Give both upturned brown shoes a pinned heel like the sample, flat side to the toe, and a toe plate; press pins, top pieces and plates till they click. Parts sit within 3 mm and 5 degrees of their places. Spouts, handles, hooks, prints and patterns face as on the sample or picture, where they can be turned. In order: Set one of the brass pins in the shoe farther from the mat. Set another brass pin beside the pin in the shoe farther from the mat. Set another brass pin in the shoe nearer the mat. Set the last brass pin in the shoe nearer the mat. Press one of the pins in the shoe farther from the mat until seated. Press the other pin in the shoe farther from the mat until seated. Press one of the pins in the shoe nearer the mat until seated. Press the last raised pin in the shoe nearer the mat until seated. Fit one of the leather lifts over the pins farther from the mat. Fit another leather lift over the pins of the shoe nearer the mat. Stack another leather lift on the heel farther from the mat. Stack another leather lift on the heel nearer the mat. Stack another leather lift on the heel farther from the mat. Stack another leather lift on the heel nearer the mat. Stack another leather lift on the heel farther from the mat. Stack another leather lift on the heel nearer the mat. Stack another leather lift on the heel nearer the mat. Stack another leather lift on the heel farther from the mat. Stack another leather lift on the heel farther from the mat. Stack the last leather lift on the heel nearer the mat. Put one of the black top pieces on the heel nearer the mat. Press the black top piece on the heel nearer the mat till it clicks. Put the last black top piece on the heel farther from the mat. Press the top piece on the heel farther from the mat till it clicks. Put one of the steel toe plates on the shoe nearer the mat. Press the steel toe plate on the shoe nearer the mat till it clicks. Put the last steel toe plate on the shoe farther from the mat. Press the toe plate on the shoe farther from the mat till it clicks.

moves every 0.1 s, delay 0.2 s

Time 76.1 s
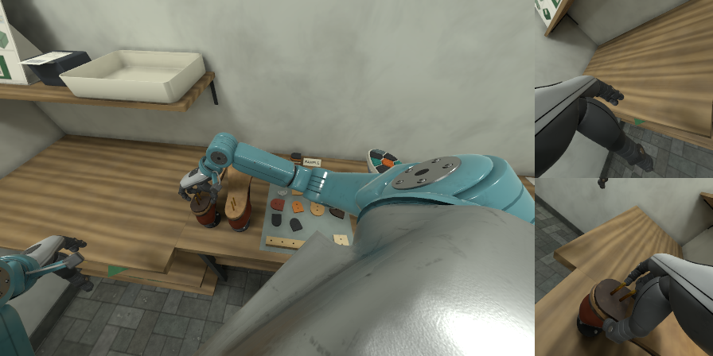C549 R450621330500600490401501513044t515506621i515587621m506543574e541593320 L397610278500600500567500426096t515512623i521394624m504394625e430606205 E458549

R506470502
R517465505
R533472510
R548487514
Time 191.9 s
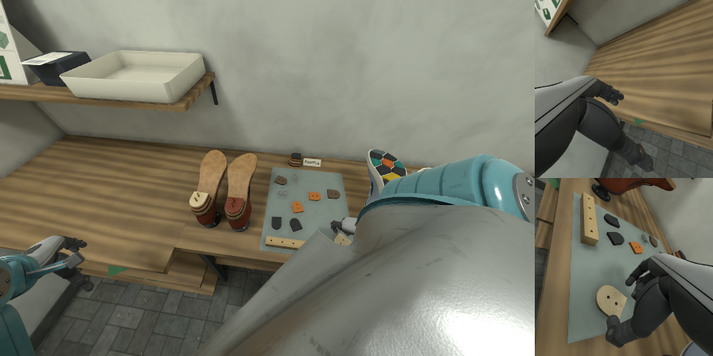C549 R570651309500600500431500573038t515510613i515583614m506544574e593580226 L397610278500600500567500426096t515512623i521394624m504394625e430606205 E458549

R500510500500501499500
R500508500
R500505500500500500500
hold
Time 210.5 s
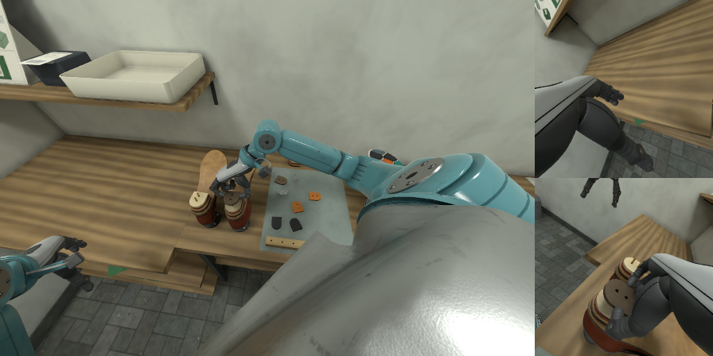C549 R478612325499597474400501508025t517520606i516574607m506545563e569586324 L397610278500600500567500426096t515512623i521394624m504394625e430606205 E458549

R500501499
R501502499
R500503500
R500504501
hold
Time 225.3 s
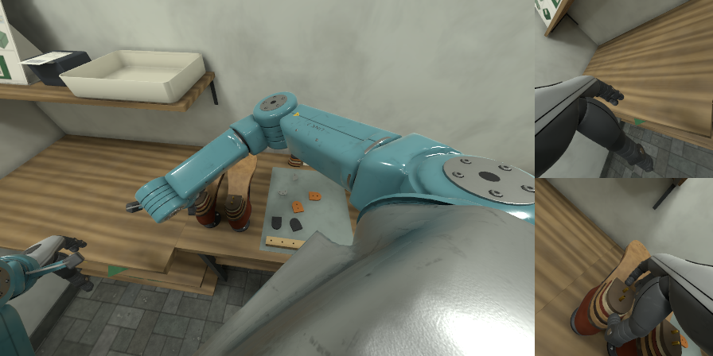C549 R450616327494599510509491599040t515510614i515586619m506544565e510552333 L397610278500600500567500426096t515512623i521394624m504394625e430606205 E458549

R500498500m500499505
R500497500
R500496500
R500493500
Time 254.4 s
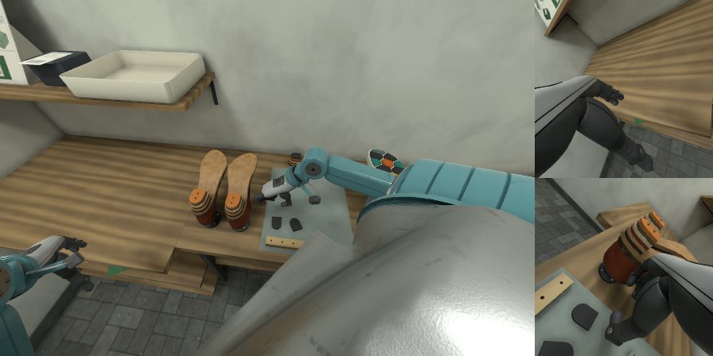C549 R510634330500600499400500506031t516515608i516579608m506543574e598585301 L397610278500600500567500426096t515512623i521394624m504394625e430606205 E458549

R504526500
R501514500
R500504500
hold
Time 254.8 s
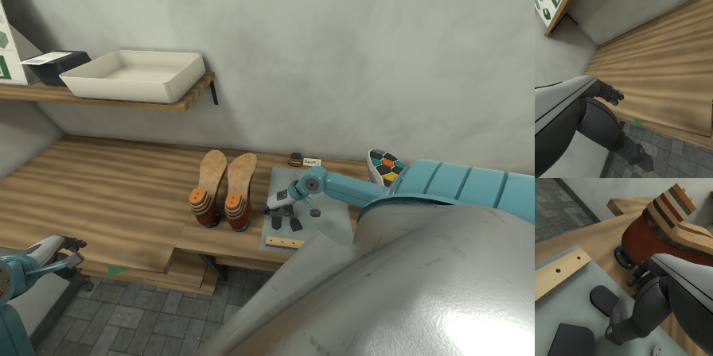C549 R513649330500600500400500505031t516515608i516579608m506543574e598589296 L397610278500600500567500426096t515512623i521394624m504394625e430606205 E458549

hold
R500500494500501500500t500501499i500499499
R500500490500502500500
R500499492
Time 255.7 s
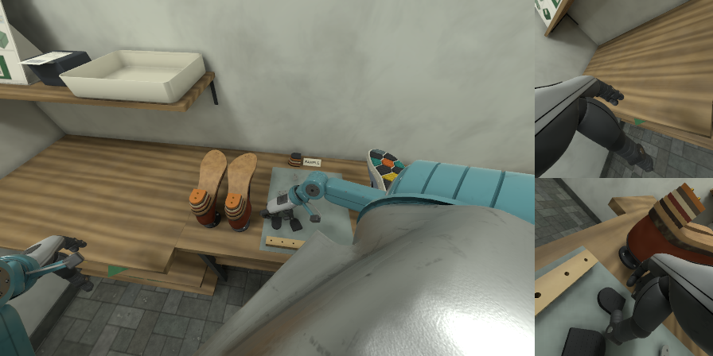C549 R513650328500600500400500507030t516516607i516578607m506543574e598589294 L397610278500600500567500426096t515512623i521394624m504394625e430606205 E458549

R500510500
R500510500
R500511500
R500510500
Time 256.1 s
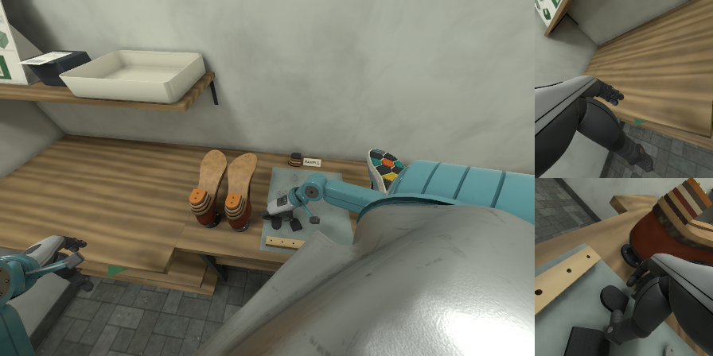C549 R513654328500600500400500506030t516516607i516578607m506543574e597590293 L397610278500600500567500426096t515512623i521394624m504394625e430606205 E458549

R499508500
R500505500
hold
R501503500
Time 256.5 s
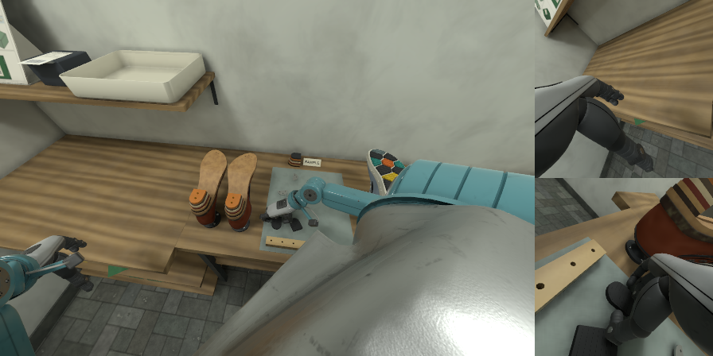C549 R513657328500600500400500507030t516516607i516578607m506543574e596592293 L397610278500600500567500426096t515512623i521394624m504394625e430606205 E458549

hold
hold
R501505499t501505499i501495500
R501506499
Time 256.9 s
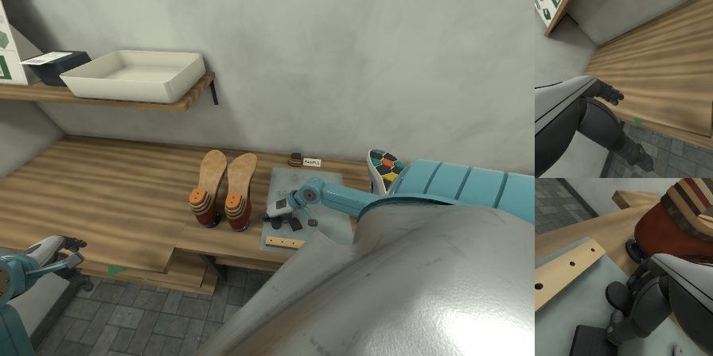C549 R513657328501600500400501507030t516516607i516578607m506543574e596592293 L397610278500600500567500426096t515512623i521394624m504394625e430606205 E458549

R501506499i501495500
R501506499499499501500t501505500i500495500
Ri500495500
Ri500495500
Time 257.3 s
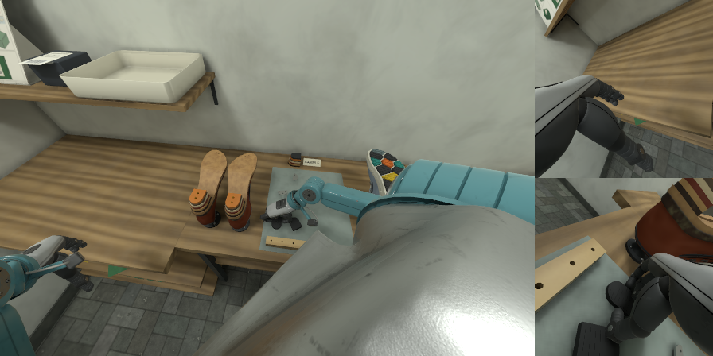C549 R513657328501600501400501506025t516518606i517573607m506543574e596592294 L397610278500600500567500426096t515512623i521394624m504394625e430606206 E458549

Rt500505499i500495500
Rt500502499i500499500
R500504499t500504498i501496498m500500498
R501501499t500507498i501493496m500500497
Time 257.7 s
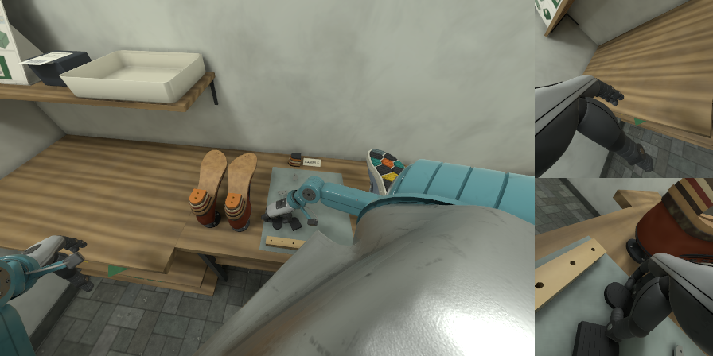C549 R513657328502600500400502506021t516519607i517568608m506543574e596592294 L397610278500600500567500426096t515512623i521394624m504394625e430606206 E458549

R501498499t501508498i502491496m500500497
R501495499t501508498i502489496m500500497
R500492500t501509497m500500497
R500490500m500500497
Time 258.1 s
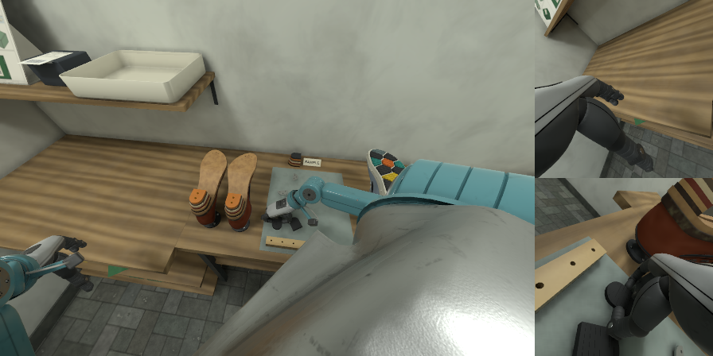C549 R513657328501600500400501506020t516521607i517569607m506543571e596591294 L397610278500600500567500426096t515512623i521394624m504394625e430606205 E458549

R500487500m500500497
R500486500
R500492500m500500497
hold
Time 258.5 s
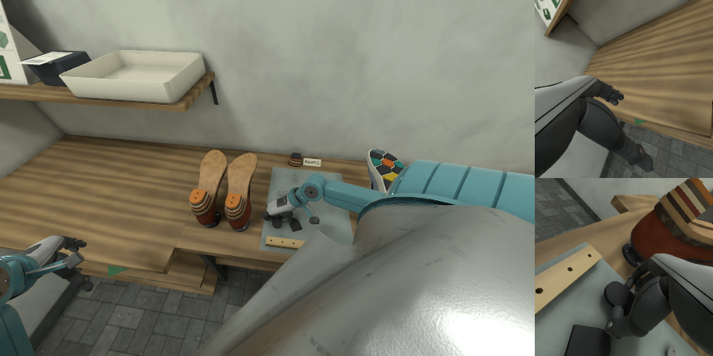C549 R513653328500600500400500506020t517521607i517569608m506544568e598590294 L397610278500600500567500426096t515512623i521394624m504394625e430606205 E458549

Rm500500497
hold
R499497500
R498487500m500501499
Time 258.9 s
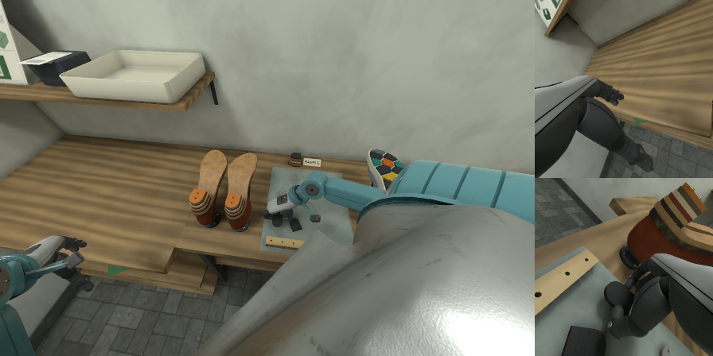C549 R513651327500600500400500506020t517521607i517569608m506544564e598589295 L397610278500600500567500426096t515512623i521394624m504394625e430606205 E458549

R496474501500501500500e501496504
R492461500e500495509
R489452500499501499500e498493516
R487446501499501499500e494492522
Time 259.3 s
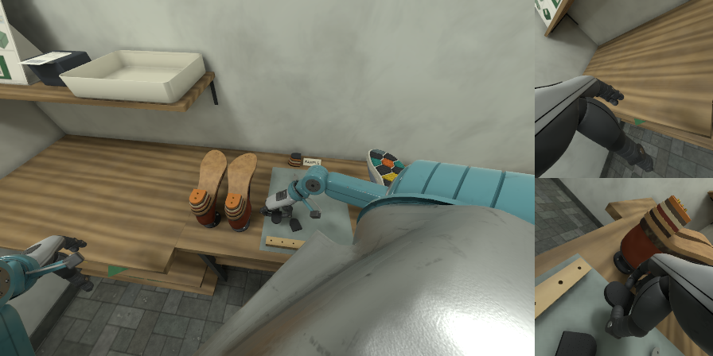C549 R511643328500600500400500507020t517521607i517569608m506544563e599588296 L397610278500600500567500426096t515512623i521394624m504394625e430606205 E458549

R484444501499502499500
R478447500499502499500
R471452500
R461464501499501499500
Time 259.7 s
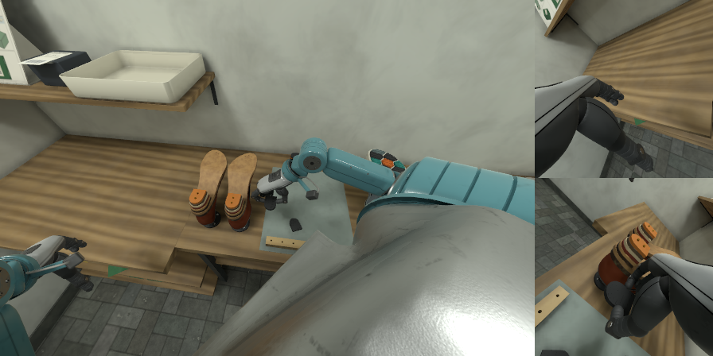C549 R505619328501600499400502509020t517521607i517569608m506545563e596585305 L397610278500600500567500426096t515512623i521394624m504394625e430606205 E458549

R453477501499502499500
R452489501
R457496501
R467501500500501501500
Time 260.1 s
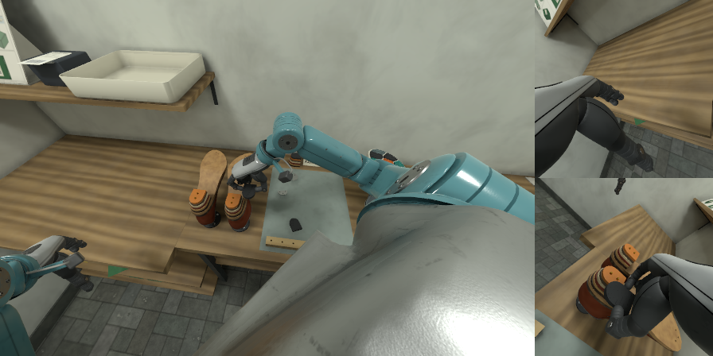C549 R485606328503600497401504511020t517521607i517569608m506545563e572587321 L397610278500600500567500426096t515512623i521394624m504394625e431606205 E458549

R477503500
R487502500
hold
hold
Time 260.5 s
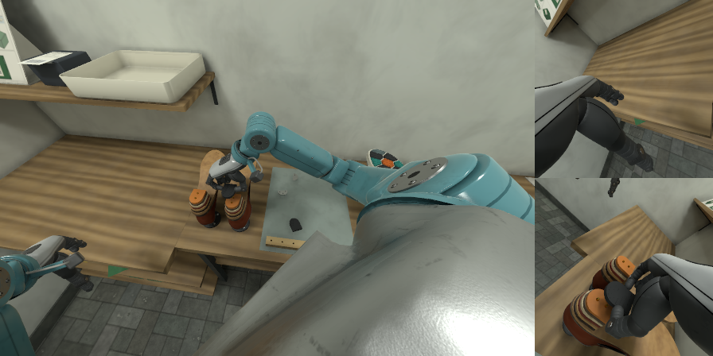C549 R474606328503600497401503512020t517521607i517569608m506545563e561590323 L397610278500600500567500426096t515512623i521394624m504394625e431606205 E458549

hold
hold
R505505497
R509511493499499500500
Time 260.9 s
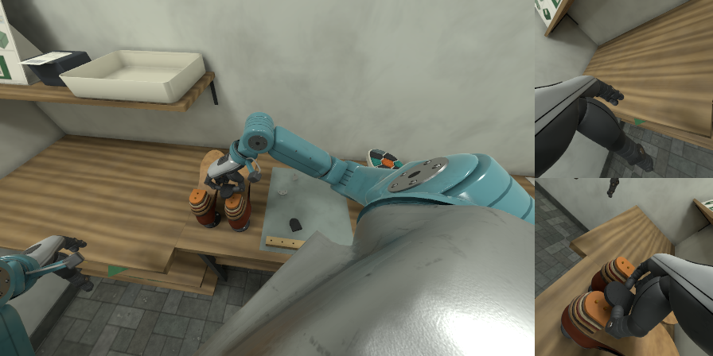C549 R474606328503600497401503512020t517521607i517569608m506545563e561590323 L397610278500600500567500426096t515512623i521394624m504394625e430606205 E458549

R508513494
R505511496e506505492
R502507498
hold
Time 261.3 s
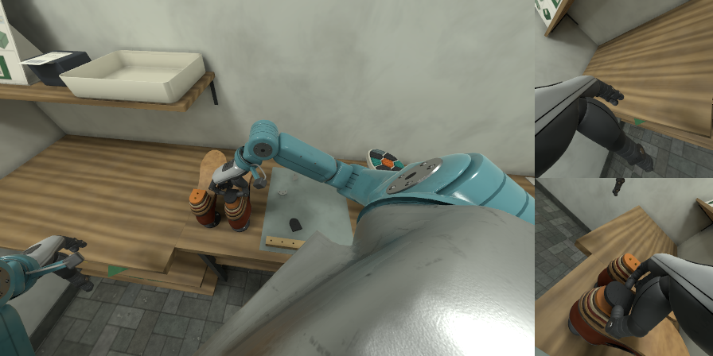C549 R477610326503600497401503511020t517521607i517569608m506545563e564591321 L397610278500600500567500426096t515512623i521394624m504394625e430606205 E458549

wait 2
R500501500
R500503500500499499500
R500503500
R500502500t499508497
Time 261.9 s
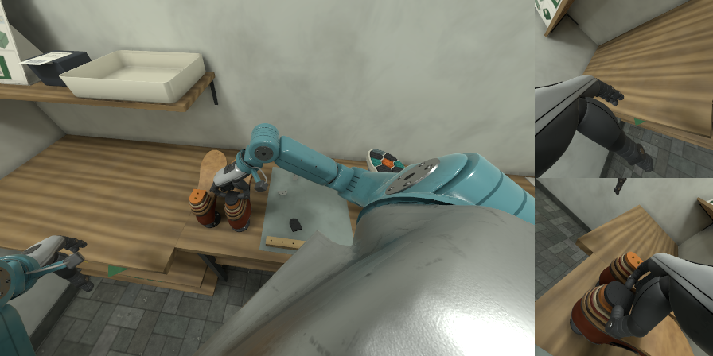C549 R477612326503600497401503511020t517521607i517569608m506545563e565592319 L397610278500600500567500426096t515512623i521394624m504394625e431606205 E458549

hold
R500501500
hold
hold
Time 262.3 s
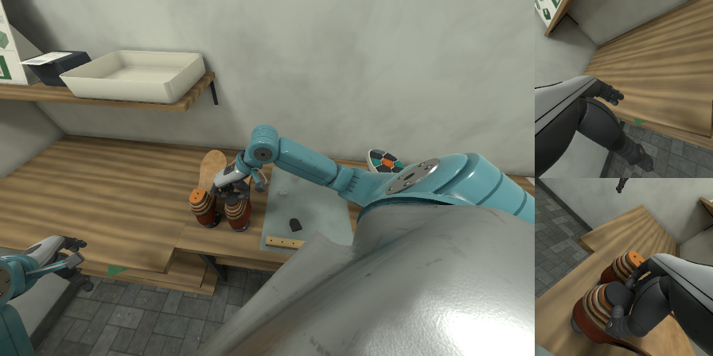C549 R477613326504600497401504510020t517521607i517569608m506545563e565592319 L397610278500600500567500426096t515512623i521394624m504394625e431606205 E458549

Rt499506498i501492497
Rt500502499i501497499
Rt500499500i500501500
Rt500498500
Rt500497500i500502500
Rt500497500i500502500
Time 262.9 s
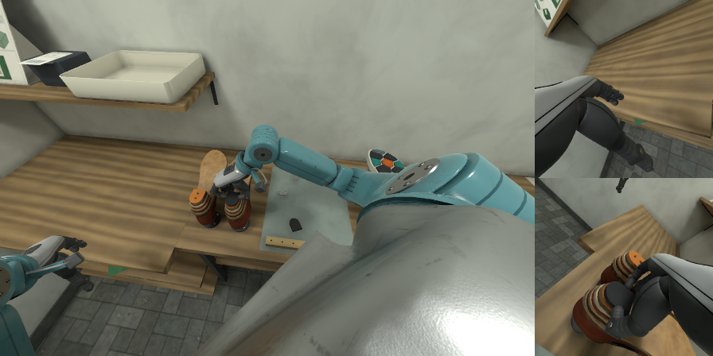C549 R477613326504600497401504510022t517520607i517570608m506545563e565592319 L397610278500600500567500426096t515512623i521394624m504394625e430606205 E458549

Rt499495500i499507499m500500502
Rm500499506
Rt499498500i499505500m500498507
Rm500499507
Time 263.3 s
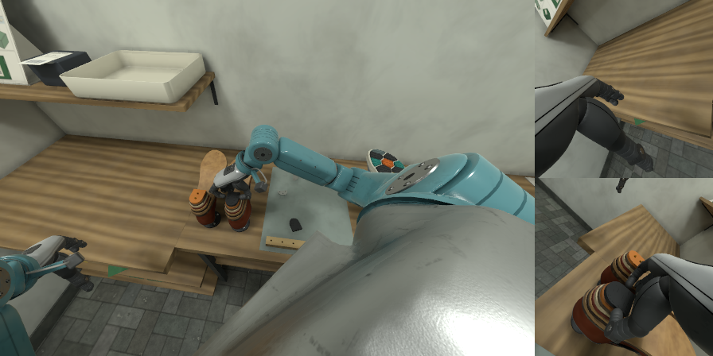C549 R477613326504600497401504510028t517516607i517575608m506544564e565592319 L397610278500600500567500426096t515512623i521394624m504394625e430606205 E458549

Rm500500505
R500498500m500501504
R500495500
R500493501t500501500
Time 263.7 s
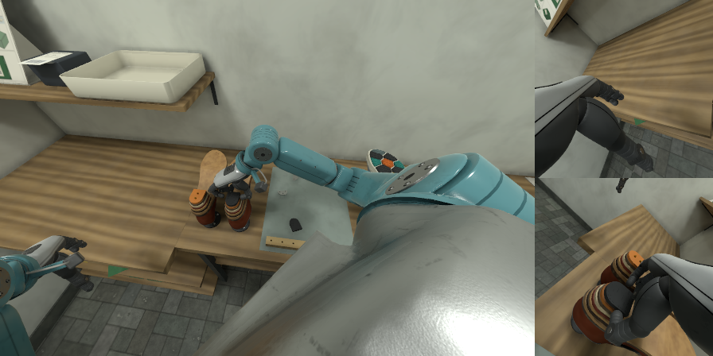C549 R477613326504600497401504510030t516515607i516578608m506543572e565592319 L397610278500600500567500426096t515512623i521394624m504394625e430606205 E458549

R500493501
R500496500
hold
hold
